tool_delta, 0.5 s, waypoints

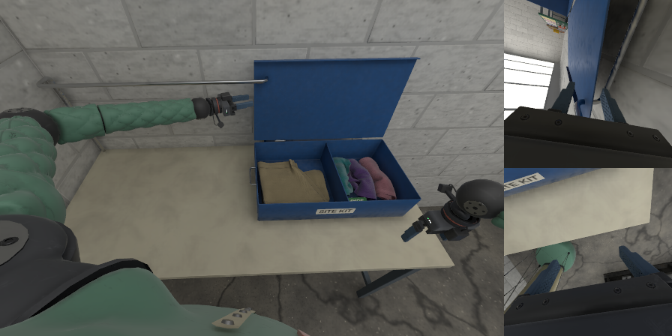R 517 618 261, 0 100 0, 100 0 4, 110. L -19 500 812, 95 2 32, -32 4 95, 48. Base. Head 20 49. Camera 860, 0 76 65, 100 0 0

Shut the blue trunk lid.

R502499500500500500501 L532496438506504503519 B500500500
